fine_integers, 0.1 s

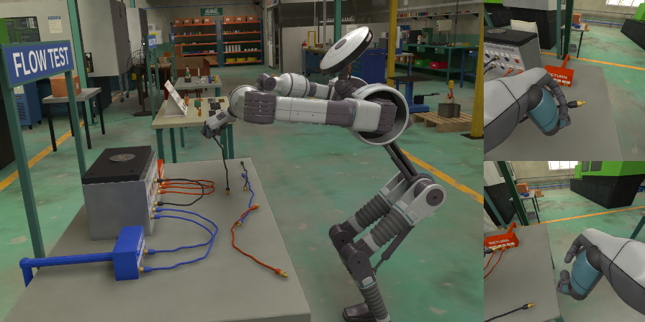R 579 -504 213, 27 49 -83, 87 -49 -1, 10, tips 24 37 133, 26 80 135, 8 54 92. L 732 -233 179, 22 -51 -83, -89 -46 5, 0, tips 26 -46 133, 29 -66 136, 9 -56 79. Base. Camera 756 1872 667, -7 -96 -28, -99 9 -5
57906,-50371,21274,-23756,-13878,-7164,951,2413,3696,13302,2613,7968,13524,803,5406,9250,73222,-23287,17889,23334,-13935,6692,0,2556,-4626,13322,2873,-6552,13573,899,-5604,7870,0,0,0

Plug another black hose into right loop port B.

57918,-50367,21300,-23768,-13881,-7155,948,2420,3715,13300,2613,7945,13523,797,5416,9271,74701,-17397,17772,24546,-12172,6947,0,2608,-6205,12438,3053,-4990,12575,900,-5614,7872,-5,0,0
